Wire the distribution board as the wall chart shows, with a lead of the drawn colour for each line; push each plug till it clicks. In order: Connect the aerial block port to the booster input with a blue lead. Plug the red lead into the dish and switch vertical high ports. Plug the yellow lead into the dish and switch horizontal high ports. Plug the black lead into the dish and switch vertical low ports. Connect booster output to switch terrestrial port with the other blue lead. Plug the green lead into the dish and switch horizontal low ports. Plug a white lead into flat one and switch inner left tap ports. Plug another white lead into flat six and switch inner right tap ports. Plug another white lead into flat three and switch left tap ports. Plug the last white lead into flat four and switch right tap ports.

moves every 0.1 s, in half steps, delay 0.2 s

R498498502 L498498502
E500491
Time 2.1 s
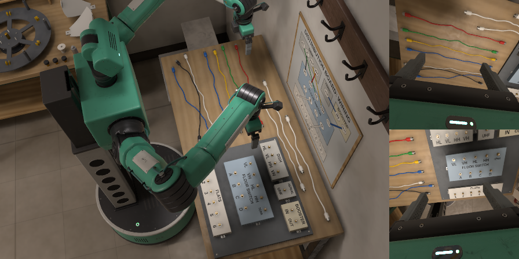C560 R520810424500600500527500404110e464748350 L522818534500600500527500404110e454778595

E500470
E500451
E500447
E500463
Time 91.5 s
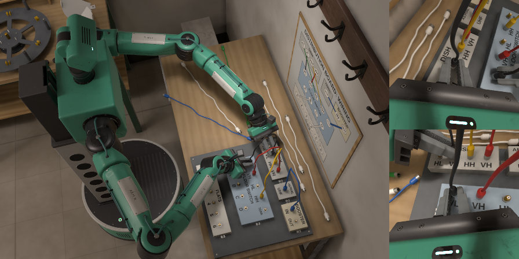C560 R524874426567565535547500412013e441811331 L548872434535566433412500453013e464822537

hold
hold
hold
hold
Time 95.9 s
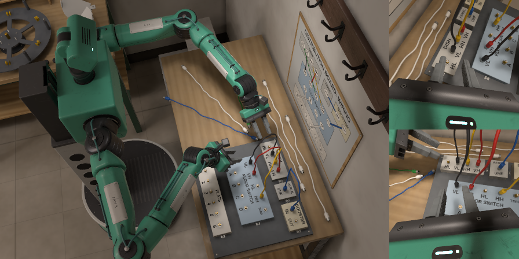C560 R511843421564568534553493415032e425809324 L539857448535568435412499453032e463807556

R505446519478480500500 L452480533514496512500
R506462523476478500500 L450494534516496515500
R506472523476478500500 L448504536518496515500
R507478521474478498500 L448508534518496515500e491466507
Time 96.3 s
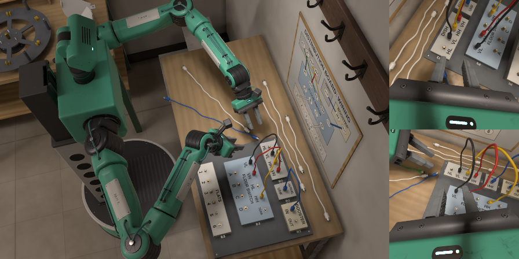C560 R512826424560573532563482425032e433803327 L530850455531576443414497450032e461795562

R505482521474478498500 L446508534518496515500
R505486521474478500500e538468528 L446510536518496515500
R506490523474476500500 L446512536518494515500
R506492523476476500500 L448512536518494515500
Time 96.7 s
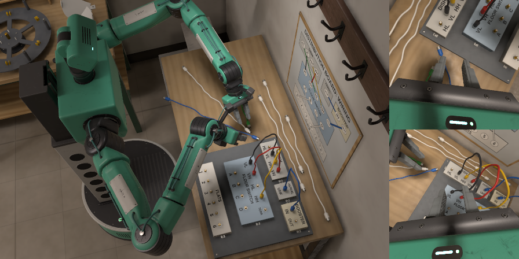C560 R514822429555579527575468442032e442797333 L519852462523586454416494446032e458787565

R507496521476478500500 L448510534516496515500
R507496521474478500500 L446510534516496515500e493480503
R507496521474478500500 L446510536518494515500
R505498521476478500500 L446510536518494515500
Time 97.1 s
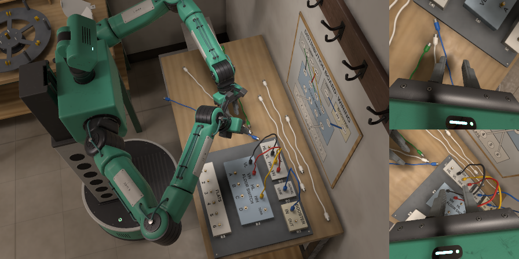C560 R516820433551584521583459463032e450791339 L507855470515593467419492442032e456782568

R505500519474478500500 L446510534518496515500
R507500519474478500500 L446510536518496515500
R507502521476478500500 L446508536518496515500e494486499
R507506521476478500500 L446508536518494515500e494484497
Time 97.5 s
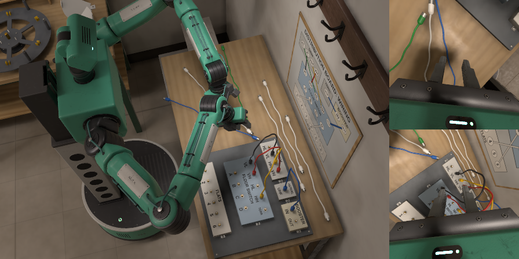C560 R518821437548587512588454487032e457786346 L496858478505598480423491437032e454777569

R507514521474476500500 L446508534516494515500e496490499
R507524519474478500500 L446508534516496515500e498494500
R507534521474478500500 L446508536518496515500e498494500
R507538521474478500500 L448508536518494515500e498494498
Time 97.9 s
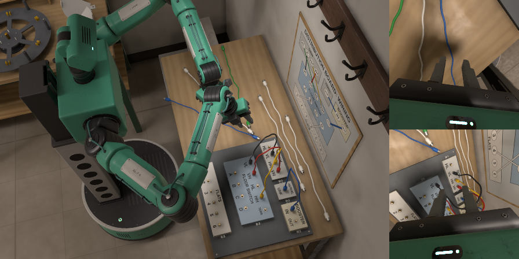C560 R520823442546589503588454512032e463783353 L484860485494600493426491433032e452774569

R507540519476476498500 L446508536518494515500e498496498
R507542519476476500500 L446508534518496515500e498496498
R507542521474478500500e528496543 L446508534516496515500e500498498
R509542522474478500500e529498545 L446508536516494515500
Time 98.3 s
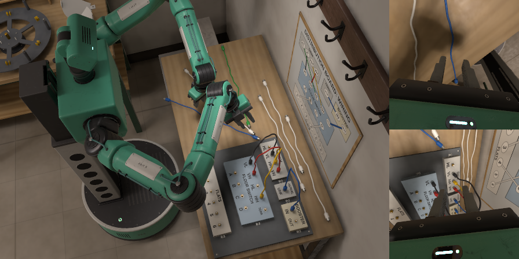C560 R523833447547588492582459539032e470782363 L471863494481598507431492429032e451771569

R509542522476478500500e528502543 L446506536518494515500
R509542522476478500500 L446506534518496515500
R507542519474476498500 L446506534518496515500
R507544519474476498500 L446508534516494515500
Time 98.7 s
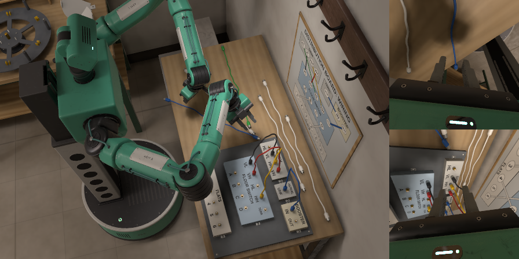C560 R525841451549586484575468558032e474781370 L461865500471594517434493425032e451770569

R509542522476478500500 L446508534516494515500
R508542524476478500500 L446508534518496515500
R509542522474478500500 L448510532516496515500e503506492
R509544520476478500500e520508552 L453516529514496512500
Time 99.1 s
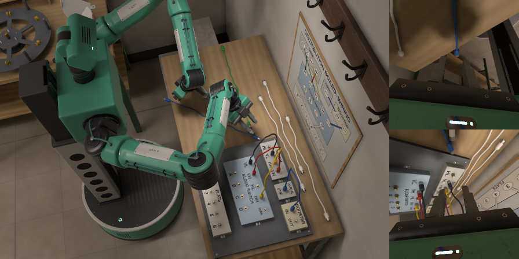C560 R527852455553582476563481575032e480783380 L449867507460587528438496422032e451771569

R505550517480480501500 L460518524513496510500
R504558513484486499500 L469520519511496508500
R503562509490492498500 L475522514507498507500
R499556504 L482524509505500505500
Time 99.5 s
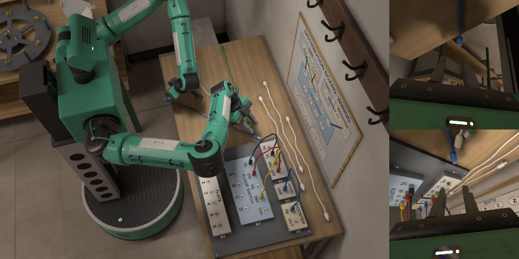C560 R530862459557577471550496587032e484785390 L439870514451579536440499420032e452773568

R498538502 L489518504
R496516499 L496508501
hold
hold
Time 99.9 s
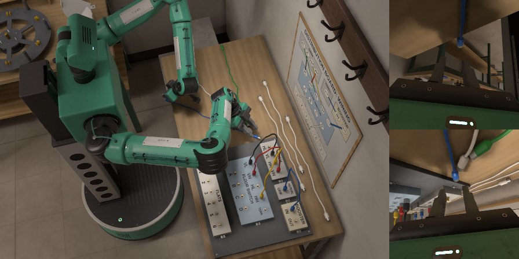C560 R530875460558575469547500588032e487792394 L435875516447576539441500419032e454776567

hold
hold
hold
R498496500 L498500500500498500500
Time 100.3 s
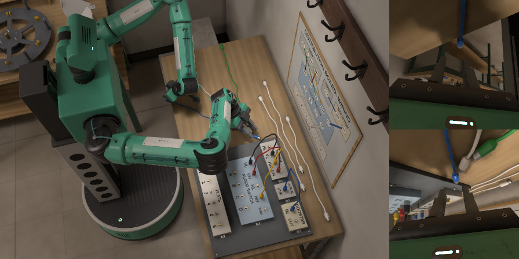C560 R530875460558575469547500589032e487792394 L435876516447576539441500419032e454777567

hold
L498500500500500500500
hold
hold
